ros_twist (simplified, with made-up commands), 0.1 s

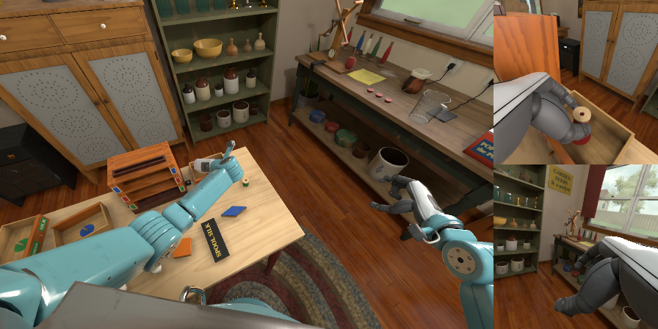R 453 -309 202, 51 43 -74, 85 -35 38, 41, tips 15 8 124, 15 85 125, 6 43 74. L 595 246 60, 66 12 -74, 18 -98 0, 13, tips 15 -26 124, 16 -63 125, 6 -45 64. Base. Camera 121 12 652, 64 10 -76, 15 -99 0

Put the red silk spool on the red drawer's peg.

right_twist: {linear: {x: 0.000, y: 0.000, z: 0.000}, angular: {x: 0.00, y: 0.00, z: 0.00}}
right_gripper: {position: 0.041}
right_thumb: {thumb_x: 0.000, thumb_y: 0.000, thumb_z: 0.000}
right_index: {index_x: 0.000, index_y: 0.000, index_z: 0.000}
right_middle: {middle_x: 0.000, middle_y: 0.000, middle_z: 0.000}
left_twist: {linear: {x: -0.005, y: -0.001, z: -0.029}, angular: {x: 0.00, y: 0.00, z: 0.00}}
left_gripper: {position: 0.000}
left_thumb: {thumb_x: 0.000, thumb_y: 0.000, thumb_z: 0.000}
left_index: {index_x: 0.000, index_y: 0.000, index_z: 0.000}
left_middle: {middle_x: 0.000, middle_y: 0.000, middle_z: 0.000}
cmd_vel: {linear: {x: 0.000, y: 0.000}, angular: {z: 0.00}}
